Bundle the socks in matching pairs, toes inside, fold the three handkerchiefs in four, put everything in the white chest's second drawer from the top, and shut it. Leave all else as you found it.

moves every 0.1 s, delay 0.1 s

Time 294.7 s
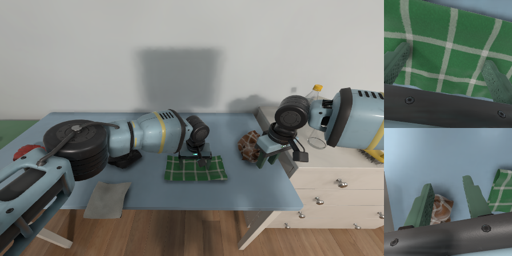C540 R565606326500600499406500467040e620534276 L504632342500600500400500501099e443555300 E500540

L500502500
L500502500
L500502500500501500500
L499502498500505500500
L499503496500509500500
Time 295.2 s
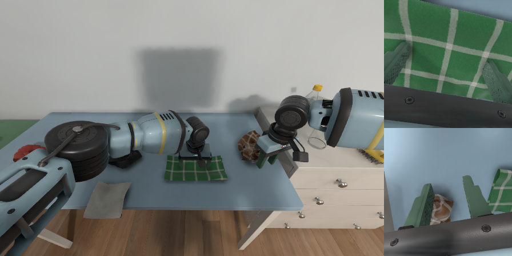C540 R565606326500600499406500467040e620534276 L504633342500600500400500502099e444556300 E500540

L499502496500511500500
L499502495500512501500
L499502495500512501500
L499502495500512500500
L498502495500513500500
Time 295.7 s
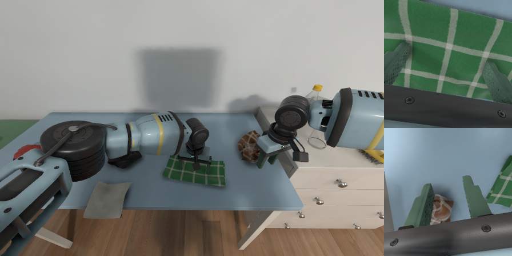C540 R565606326500600499406500467040e620534276 L504633340500600500402500522099e442556300 E500540

L498502495500513501500
L499502496500512501500
L499502496500512501500
L499502495500512500500
L498502494500512500500
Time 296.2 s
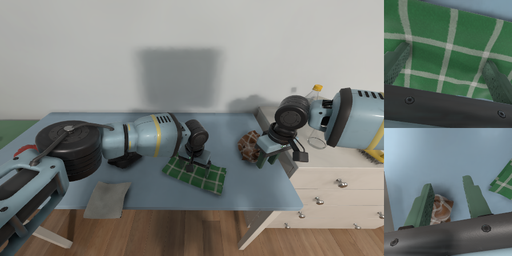C540 R565606326500600499406500467040e620534276 L503633338500600501410500543099e440556300 E500540

L499502495500512501500
L499502495500512501500
L499502495500512501500
L498502495500512501500
L499502495500512501500
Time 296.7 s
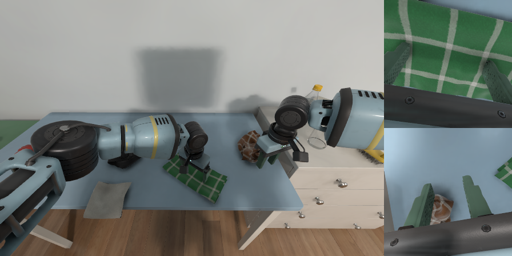C540 R565606326500600499406500467040e620534276 L503633335500600501421500561099e438556300 E500540

L499502496500513501500
L499502495500513501500
L498502495500512500500
L498502495500512500500
L499502495500512501500
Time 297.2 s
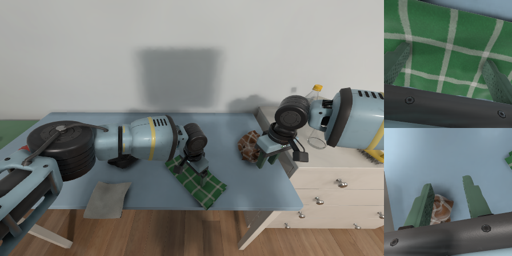C540 R565606326500600499406500467040e620534276 L502633333501600500436500577099e436556300 E500540

L499502495500512501500
L499502495500512501500
L499502496500512500500
L499502495500512500500
L499502495500512501500
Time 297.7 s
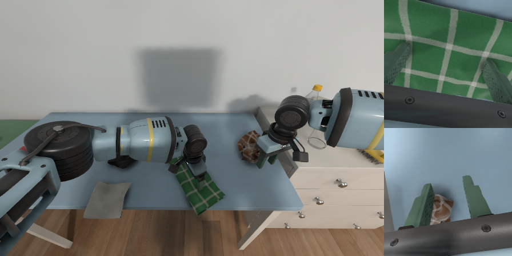C540 R565606326500600499406500467040e620534276 L502633331500600500454500589099e435556300 E500540

L499502495500513501500
L499502495500513500500
L499502495500512500500
L499502496500512500500
L499502495500512500500
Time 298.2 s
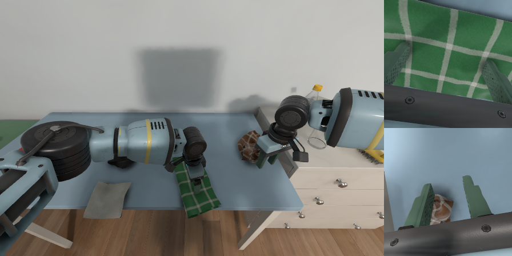C540 R565606326500600499406500467040e620534276 L502633328500600500475500597099e433556300 E500540

L499502495500512500500
L499502495500512501500
L499502495500512501500
L499502495500511500500
L499502497500507500500
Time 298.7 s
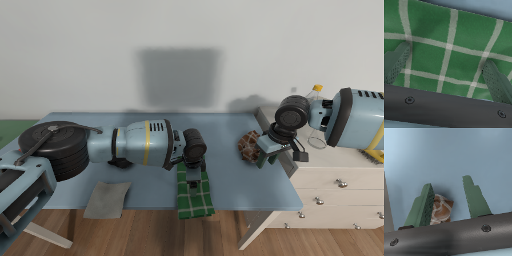C540 R565606326500600499406500467040e620534276 L501633326500600500496500600099e432556300 E500540

hold
hold
L500493500500501500500
L500487500
L500482501
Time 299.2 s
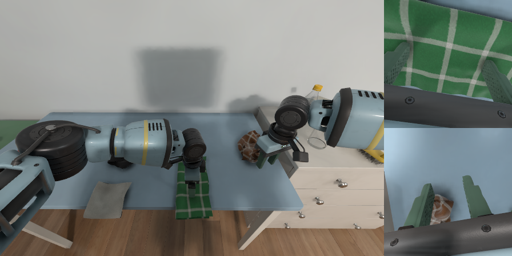C540 R565606326500600499406500467040e620534276 L501631326500600500501500600099e431555300 E500540

L499483499501501500494
L494486496507501500500
L489489492513501500493
L487491490515502499500
L487492490516502499493e480485497
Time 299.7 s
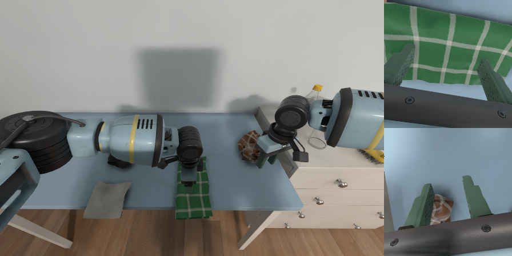C540 R565606326500600499406499467040e620534276 L498624323500599513503487599086e426550300 E500540

L487492490516502499500e484486497
L487491490515502500493
L487491490515502500500
L487491490516502499494
L487491489516502499500
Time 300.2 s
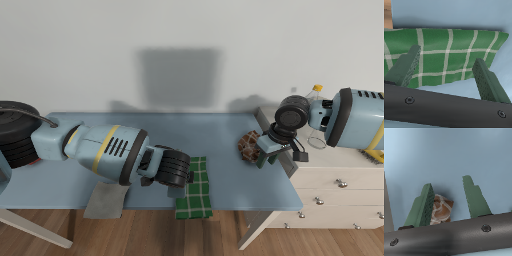C540 R565606326500600499406499467040e620534276 L491619318503591542506458591067e417543298 E500540

L487491490515502500496
L488496490515502499500
L489503490516502498497
L491506490516503498500e500512500
L491505491516503498497e502513500
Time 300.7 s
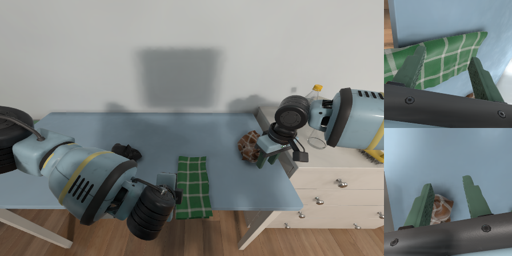C540 R565606326500600499406500467040e620534276 L484617312508575566508434574059e412545297 E500540

L491505490516503498500e503516500
L491505490515503498497
L491504490515503498500
L491504490516502498497e501527497
L491505489516502498500e497533494
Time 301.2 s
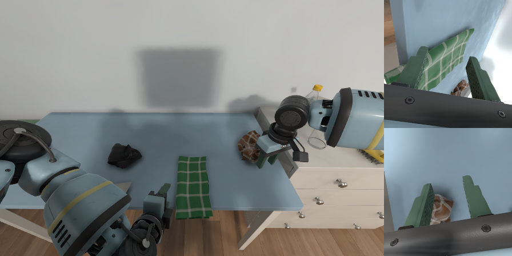C540 R565606326500600499406500467040e620534276 L479619307514553584508415552050e413553297 E500540

L491505488516503498500e493534491
L493508488515507497500e490532488
L496512486514510496500e488529487
L497514485514511496500e487527486
L498515485513511497500e487525485
